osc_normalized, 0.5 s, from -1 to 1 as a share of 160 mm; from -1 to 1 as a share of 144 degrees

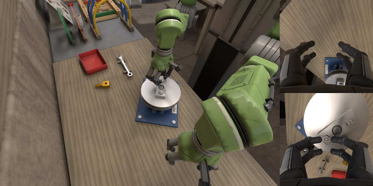R 345 -6 939, 0 0 -100, 96 29 0, 20, tips 18 -17 130, 18 19 130, -18 18 130, -18 -18 130. L 469 317 976, 0 0 -100, 78 -63 0, 62, tips 18 39 147, 18 -39 146, -18 -39 146, -18 39 146. Base. Camera 631 332 1416, -29 -52 -80, -88 48 0

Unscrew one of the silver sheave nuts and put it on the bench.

[-0.023, -0.006, -0.019, -0.001, 0.000, -0.092, 0.71, 0.000, -0.014, 0.001, 0.000, 0.007, 0.004, 0.000, -0.041, 0.000, 0.000, 0.032, 0.000, 0.000, 0.000, 0.000, 0.000, 0.000, 0.000, 0.02, 0.000, 0.000, 0.000, 0.000, 0.000, 0.000, 0.000, 0.000, 0.000, 0.000, 0.000, 0.000, 0.000, 0.000, 0.000]
